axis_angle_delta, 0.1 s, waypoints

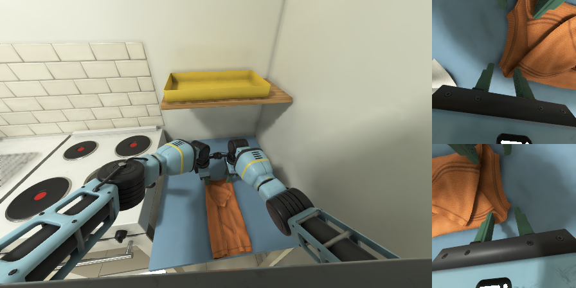R 565 -86 831, -2 18 -98, 99 10 0, 40. L 556 20 829, 1 -12 -99, -100 -9 1, 40. Base. Head -3 40. Camera 101 -4 1449, 76 -4 -64, -5 -100 0

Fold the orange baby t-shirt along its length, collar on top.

right position: 0.0 0.0 -0.7; rotation: -0.68 -0.72 0.12 0.1
left position: 0.0 0.0 -0.7; rotation: -0.26 -0.17 0.95 0.5
base: 0.0 0.0 0.0
